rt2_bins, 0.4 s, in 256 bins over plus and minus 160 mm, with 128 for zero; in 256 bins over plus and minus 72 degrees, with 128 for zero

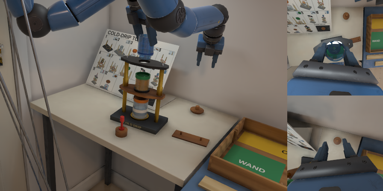R 743 -199 232, 43 20 -88, 41 -91 0, 48. L 516 -55 328, 36 -9 -93, -23 -97 0, 57. Base. Camera -289 -592 540, 76 50 -40, 58 -81 8

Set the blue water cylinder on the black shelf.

0 128 128 128 128 128 128 125 128 128 119 128 128 128 128 128 128 128
